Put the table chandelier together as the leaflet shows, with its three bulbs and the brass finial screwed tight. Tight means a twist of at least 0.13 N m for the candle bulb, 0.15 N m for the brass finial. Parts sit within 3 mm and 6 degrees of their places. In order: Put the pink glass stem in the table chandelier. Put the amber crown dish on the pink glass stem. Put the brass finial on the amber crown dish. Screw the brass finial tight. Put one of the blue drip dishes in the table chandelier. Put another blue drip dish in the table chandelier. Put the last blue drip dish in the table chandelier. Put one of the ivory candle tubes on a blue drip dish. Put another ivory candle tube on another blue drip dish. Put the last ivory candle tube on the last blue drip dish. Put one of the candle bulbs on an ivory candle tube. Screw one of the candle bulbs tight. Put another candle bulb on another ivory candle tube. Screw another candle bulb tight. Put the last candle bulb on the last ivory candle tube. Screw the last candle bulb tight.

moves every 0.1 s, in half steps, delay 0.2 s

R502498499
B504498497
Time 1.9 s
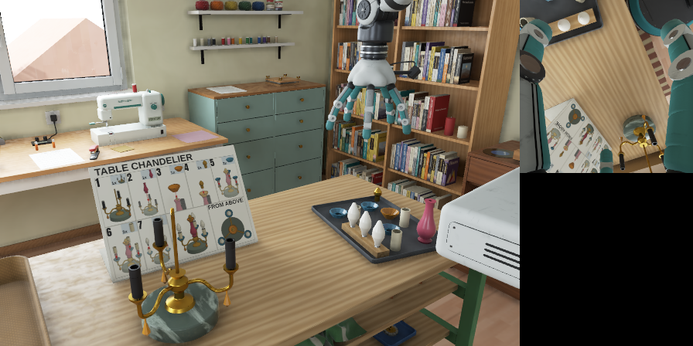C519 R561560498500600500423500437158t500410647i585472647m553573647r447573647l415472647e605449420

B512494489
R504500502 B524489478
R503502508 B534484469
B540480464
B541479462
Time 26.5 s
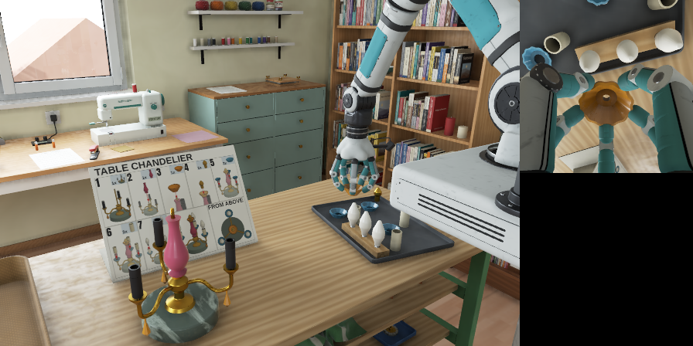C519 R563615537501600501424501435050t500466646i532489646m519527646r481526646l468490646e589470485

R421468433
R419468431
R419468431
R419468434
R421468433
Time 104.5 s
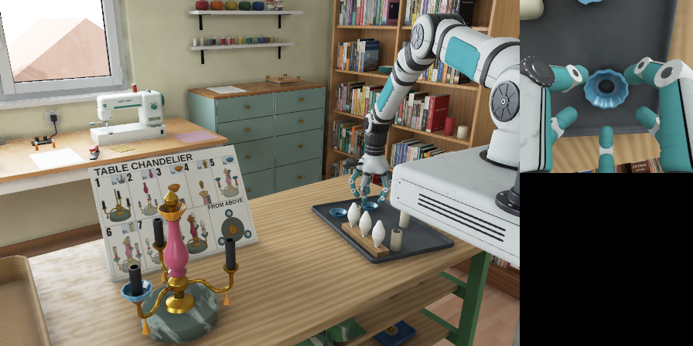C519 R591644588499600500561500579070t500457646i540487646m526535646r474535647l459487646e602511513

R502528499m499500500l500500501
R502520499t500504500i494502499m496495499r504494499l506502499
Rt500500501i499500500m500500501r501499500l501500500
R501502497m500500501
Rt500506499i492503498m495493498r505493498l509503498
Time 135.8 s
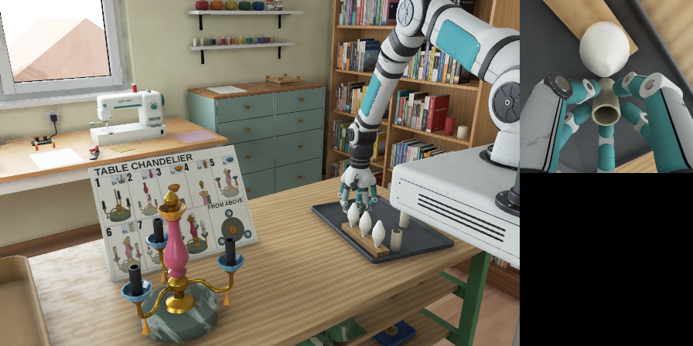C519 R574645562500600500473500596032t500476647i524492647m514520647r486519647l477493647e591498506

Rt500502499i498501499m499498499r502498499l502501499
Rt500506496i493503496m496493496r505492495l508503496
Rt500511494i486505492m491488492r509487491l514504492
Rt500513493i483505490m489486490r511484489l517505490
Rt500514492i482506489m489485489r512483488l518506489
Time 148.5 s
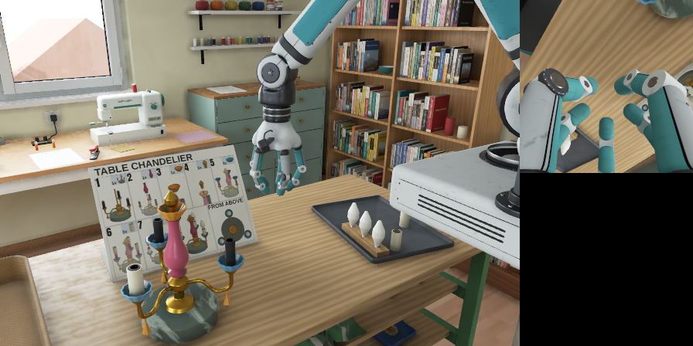C519 R509590477499600500467500594040t500472646i526491646m516523646r484523647l474491646e575456447

R586530562
R586528562502502499500
R586528562
R587530564
R587530564
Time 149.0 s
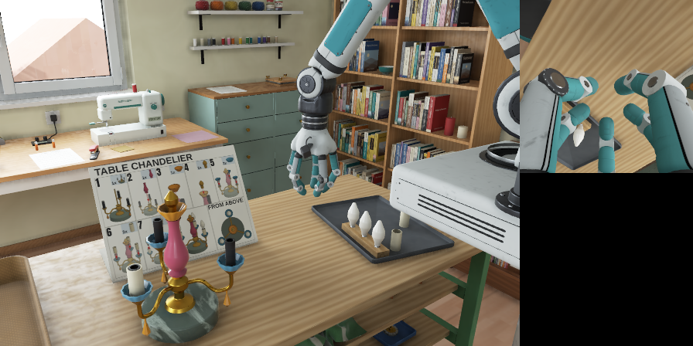C519 R531598494499600500467500595040t500472646i526491646m516523646r484523647l474491646e581456455

R587530564
R584528564
R584528564
R585528565
R587530564
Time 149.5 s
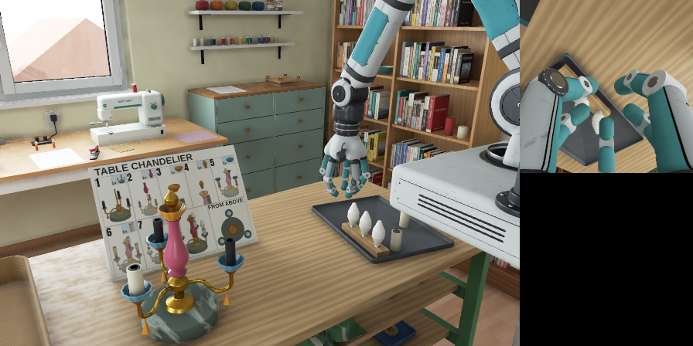C519 R554607512500600499468500595040t500472646i526491646m516523646r484523647l474491646e587459467

R587530564
R585530565
R585530565
R586530562
R586530562
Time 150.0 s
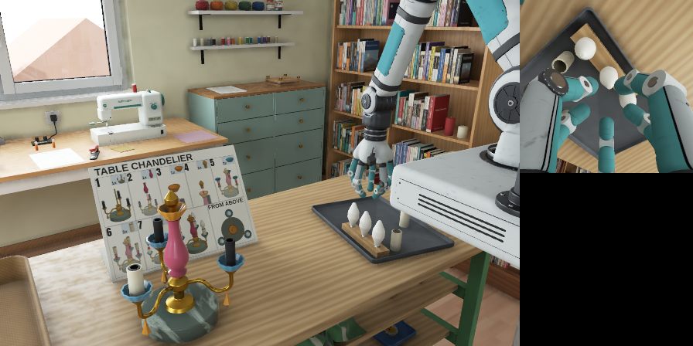C519 R576615529499600500468500595040t500472646i526491646m516523646r484523647l474491646e595465481

R584532564
R583534562
R579538560502502499500
R569540552
R555542542
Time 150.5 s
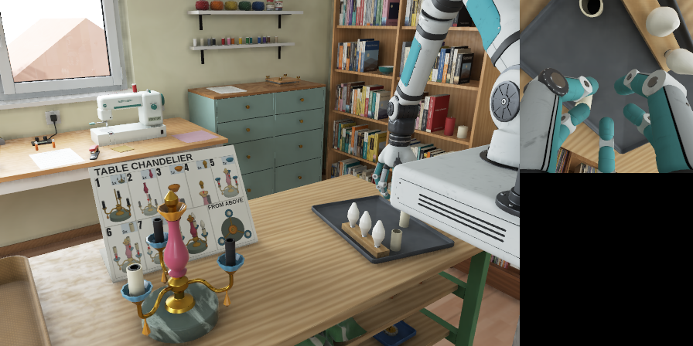C519 R599624546499600499468500595040t500472646i526491646m516523646r484523647l474491646e606474494

R536538524
R517532510
R507518503
hold
hold
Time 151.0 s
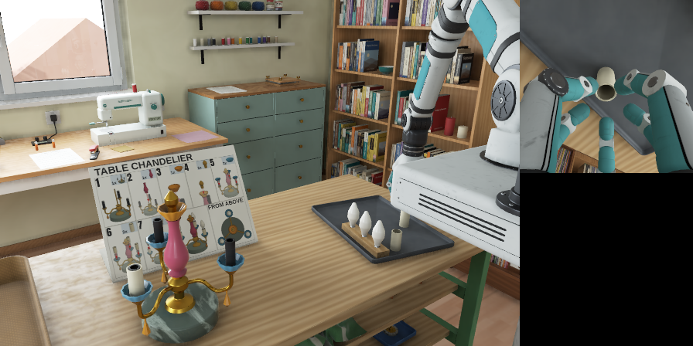C519 R611635556500600500468500595040t500472646i526491646m516523646r484523647l474491646e612485503

hold
hold
R499498498
R496498498
hold
hold
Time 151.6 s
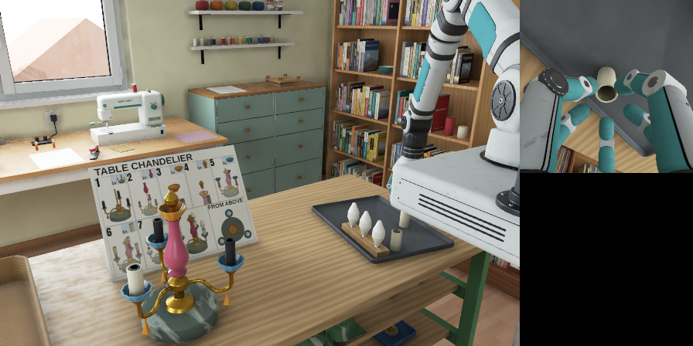C519 R611636556500600500468500595040t500472646i526491646m516523646r484523647l474491646e612486503

hold
R501510497
R501522497
R501532497
R502536499t500501500i499500500m499499500r501499500l501500500
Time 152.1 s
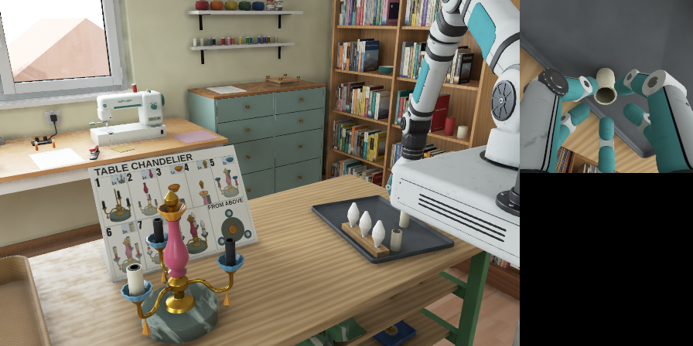C519 R611637556500600500469500595040t500472646i526491646m516523646r484523647l474491646e612486503

R502532499m500499500
R502522499t500505498i494502497m496494497r504494497l506502497
R501510497t500501500i500500501m500499500r500499500l500500501
R501502497i499500500m499499500r501499500l501500500
Rt500505498i493503497m496494497r505493497l507503497
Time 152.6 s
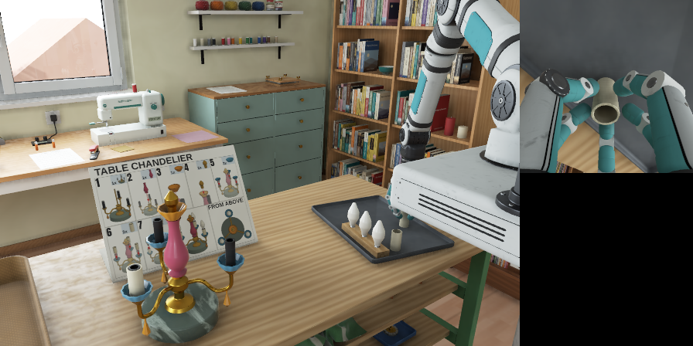C519 R611645556500600500469500595033t500475646i523492645m515520645r486520645l477492645e612493507

Rt500500501i500500501m500501501r500500501l500500501
Rt500503501i498501501m499499501r501499501l502501501
Ri504499502m500500502r497503502l496499502
Rt500504500m498498501
Rt500505500m498497500
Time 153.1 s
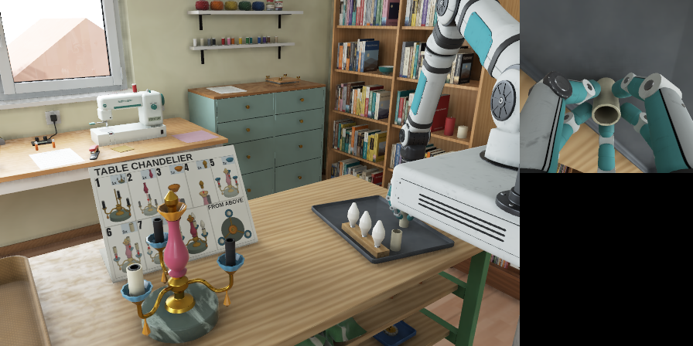C519 R611645556500600500469500595030t500477647i522493646m514519646r487518646l478493646e612493507

Rt500505500m497496500
Rt500502498i496501498m498497498r503497498l504501498
Rt500507496i488504495m493490494r508490495l512504495
Rt500512493i482506491m490485489r511485491l518506491
Rt500513492i484505491m489484489r510486491l516505491
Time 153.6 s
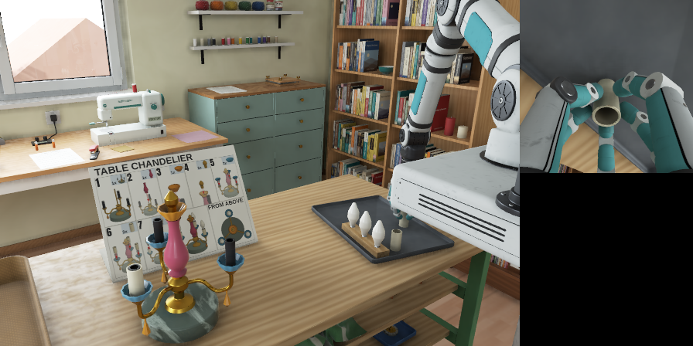C519 R611645556500600500469500595026t500481646i523493646m512517647r486518646l478493646e612493507

Rt500510494i491503495m492488492r506491494l510504494
Rl510504495
Rt500509495m493488493
hold
hold
R501480497
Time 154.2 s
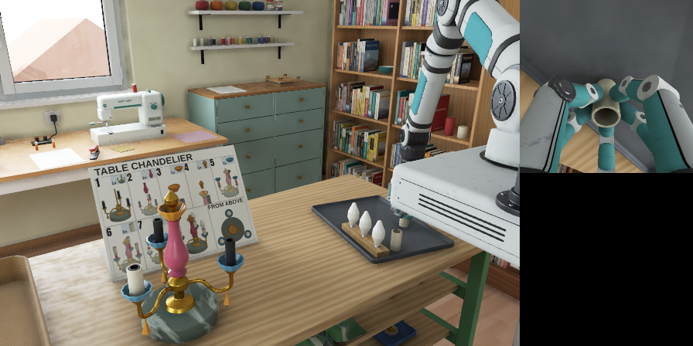C519 R611645556500600500469500595023t500481645i518494644m511516645r488516645l481494645e612493507

R498458497
R487436492
R473426485
R449424474
R430432465t500510495i490503495m492487492r506490494l512504494
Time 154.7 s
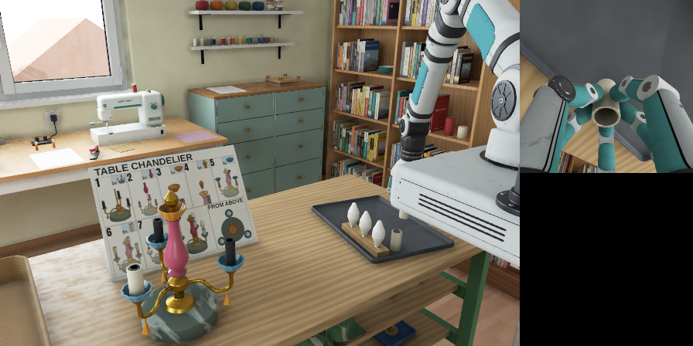C519 R609636555500600500469500595023t500481645i518494644m511516645r488516645l481494645e612487504

R419444459498502501500t500512494i488504494m491486491r508488493l514505493
R412454456t500514493i486504492m490484489r509486491l516506491
R408464454t500514492i485505491m489483488r509485491l517506490
R405470453
R405474453
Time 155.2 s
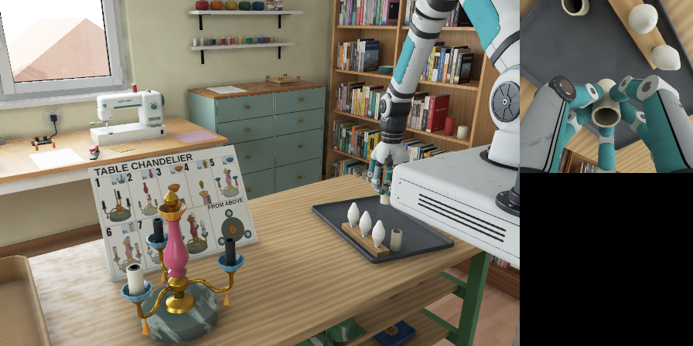C519 R589621546500600500469500595022t500481646i518494644m511515645r489516644l482494644e602473492

R407474452
R407474452
R407476452
R405476453
R405476453498502501500
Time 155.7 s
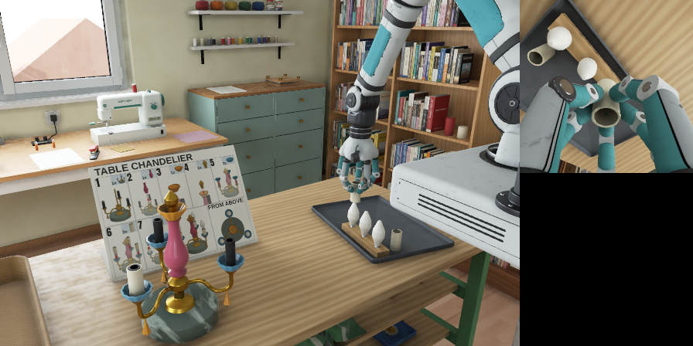C519 R563614533500600500469500595022t500482646i518494644m511515645r488516645l482494644e590467482

R405476453
R407476452
R408476454
R406474455
R406476455501502502500t500512493i487504493m491485490r508487492l515506491
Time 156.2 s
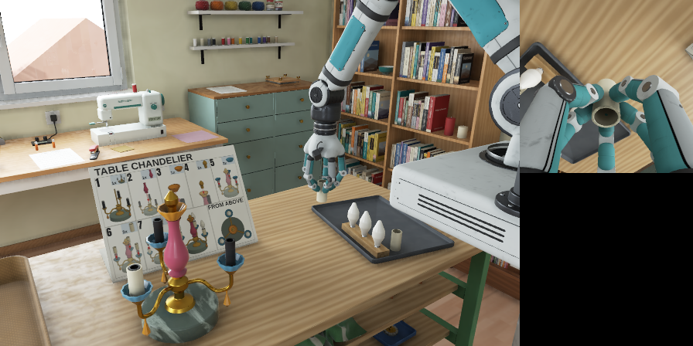C519 R537608520500600500470500596022t500482646i518494644m511515645r488516645l482494644e579465473

R408476454t500511494i489504494m493486492r506489494l513505493
R407476452t500510495i490503495m493487493l512505494
R408474454498500501500t500509495i491503495m494488493r505490495l511504494
R408474454
R408476454
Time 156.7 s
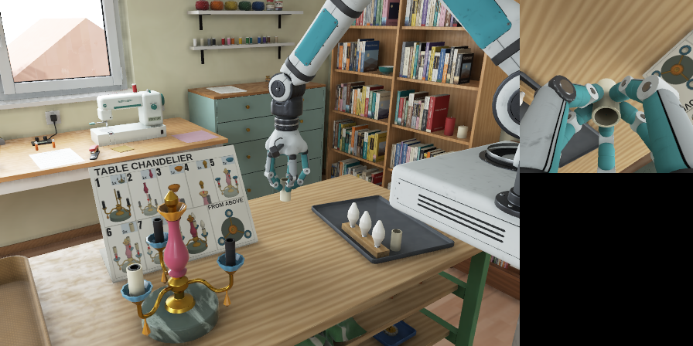C519 R512602508500600501471500596022t500481646i518494644m511515646r488516645l481494645e569466464

R407476452
R407474452
R408476454499502503500
R408476454
R408476454t500510495i489504495m493487493r505489494l512505493
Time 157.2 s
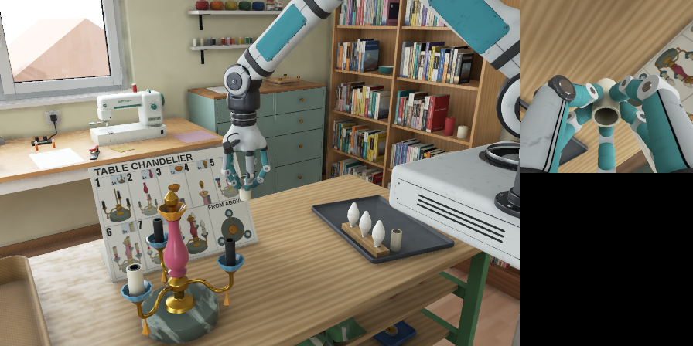C519 R486596496500600500471500596023t500481646i518494644m512515646r488516645l481494645e559471458

R408474454i491503495m494488493r505490494l511504493
R408476454r505490495
R405480453i490503495l511504494
R405488453500502500500i489504494m493488492r505489494l512504493
R408498454i490503495m493488493r505490495l511504494
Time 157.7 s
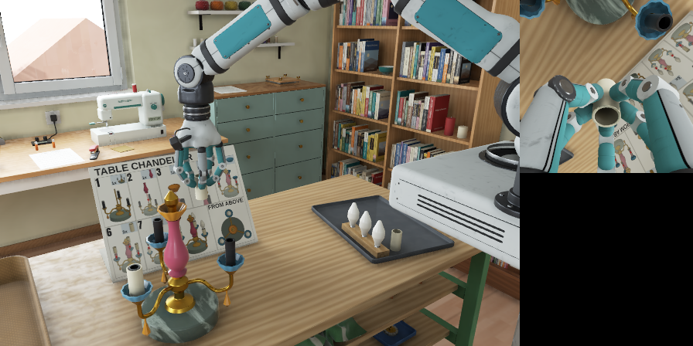C519 R460590483500600500472500596023t500481646i518494644m512515646r488516645l482494644e548480453

R423514461t500511494i488504493m492487492r506488493l513505493
R443526469t500513493i486505492m491485490r507487492l515505491
R468532481t501514492i484506491m490483489r508485491l517506490
R487532492t501512494i487504493m492486491r506488493l514505492
R499518498t501510495i490504495m493488493r505490495l512505494
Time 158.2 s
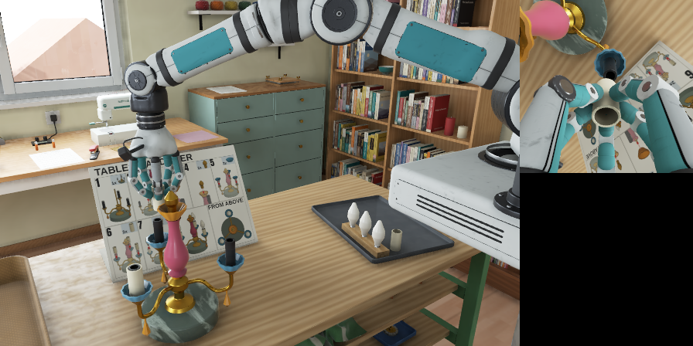C519 R439593473501600500473500596022t500481646i518494644m511515645r488516645l482493644e535499449

Ri491503495m494489494l511504494
R504498499r504491495
hold
hold
R504500499
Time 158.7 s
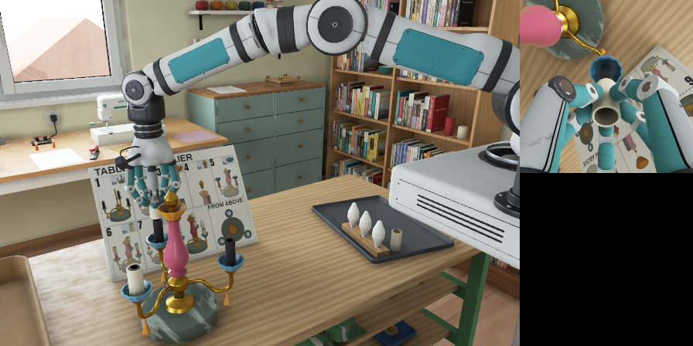C519 R438597473500600500473500596023t500481646i518494644m512515646r488516645l481493644e533503449

R504504499
R503508501
R502508499
R503508498
R503508498
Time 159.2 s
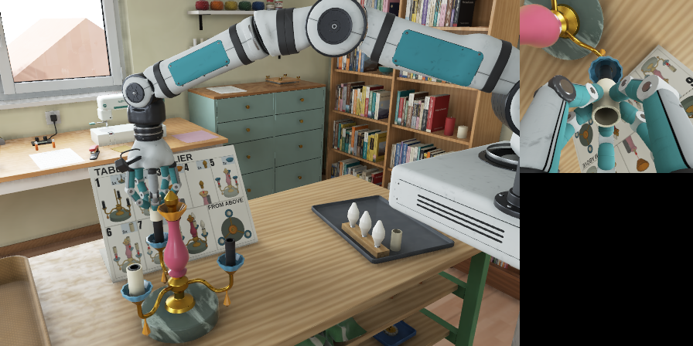C519 R438599473500600500473500596023t500481646i518494644m512515646r488516645l481493644e533504449

R504498499t501511494i488504493m492487492r506489494l513505493
Rt501513493i486505491m491485490r507487492l514505491
Ri486505492l515505492
Rt501512493
Rt501512493r507487493
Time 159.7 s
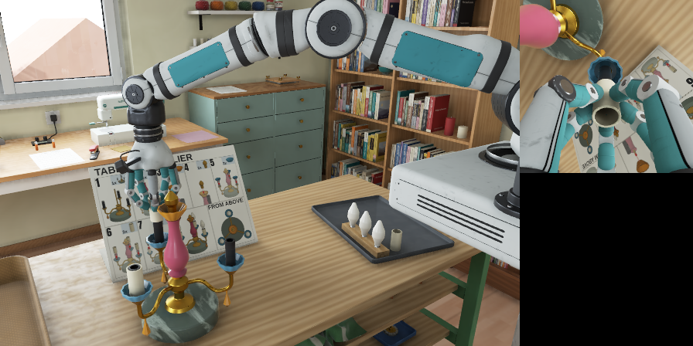C519 R438599473500600500473500596022t500481646i518494644m511515645r488516644l482493644e533505449

hold
Rt501512494m492486491r506488493l514505492
R503496498t501509496i490503495m494489494r504491495l510504494
Rt501509496
Rt501510495
R504498499t501510495
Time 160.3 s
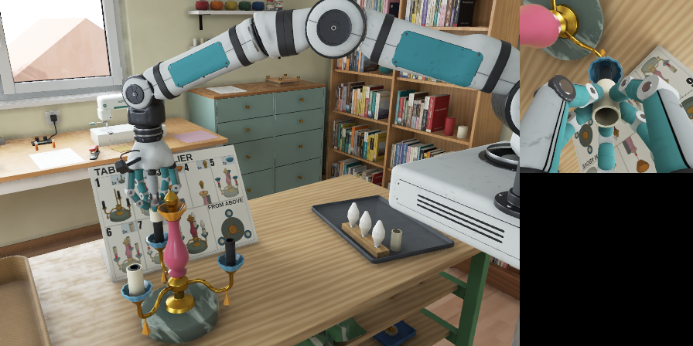C519 R438599473500600500473500596022t500481646i518494644m511515645r488516645l482493644e533505449

R504502499
R504508499
R504508499t501511495i489504494m494488493r505490495l512505494
R504498499t501513493i486505492m491485491r507487493l514506492
Rt501514493i485506491m491484490l515506492
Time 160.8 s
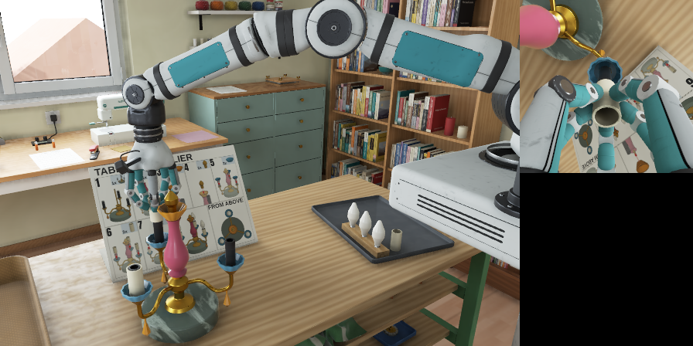C519 R438599473499600500473500596022t500481646i518494644m512515646r488516644l482493644e533505449

Rt501513493r507486492l516506491
Rt501513492i485505491
Rt501513493l515506491
hold
Rt501514492i484506490m490483489r508485491l516506490
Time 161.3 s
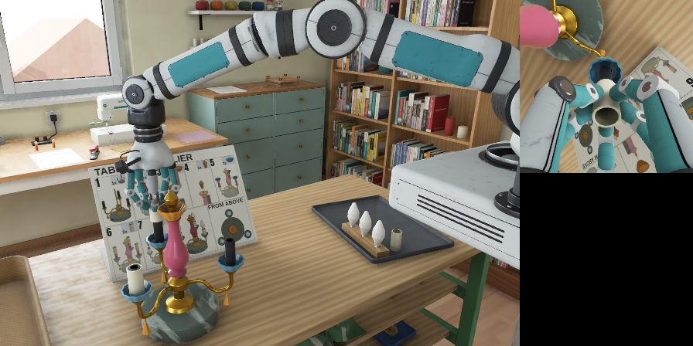C519 R438599473500600500473500596022t500481646i518494644m512515646r488516645l482493644e533505449

R504498499
R504496499
R503498498t501512493i486505492m492485491r507487493l514505492
R503500498t501509496i490503495m494489494r504491496l510504495
R503504498t501509495r504491495
R504508499t501510495i489504494m493487493r505489494l511504494
R504508499t501512493i486505492m492486491r506488493l514505492
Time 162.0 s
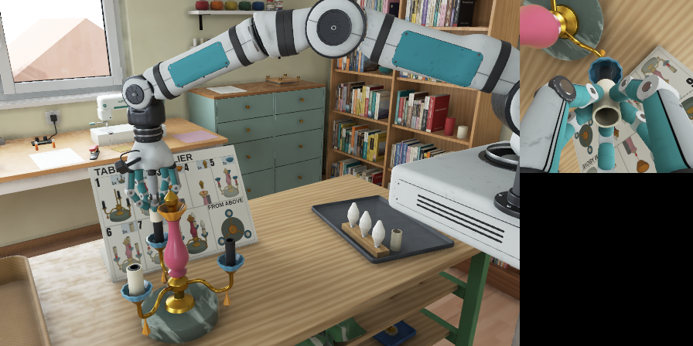C519 R438599473500600500473500596022t500481646i518494644m512515646r488516645l482493644e533504449

Rt501510495i489504494m494488493r504490495l510504494
Rt501510495
Rt501509495
Rt501510495
hold
hold
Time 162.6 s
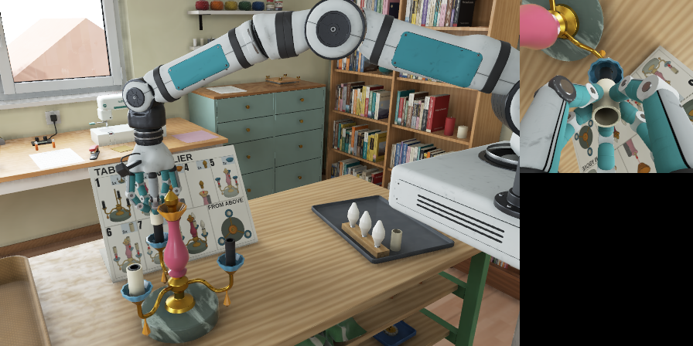C519 R438601473500600500473500596023t500481646i518494644m512515646r488516645l481493644e533505449

R504496499
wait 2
R504498499
hold
R504504499
R504516499
R504530499
